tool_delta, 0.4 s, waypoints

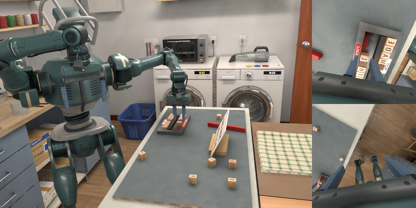R -248 282 883, 0 100 0, -91 0 -43, 110. L 80 533 1307, -1 100 0, -96 -1 29, 31. Base. Camera 1456, -2 33 94, 100 7 0

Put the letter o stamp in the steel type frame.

R500500500 L467454485500500457507
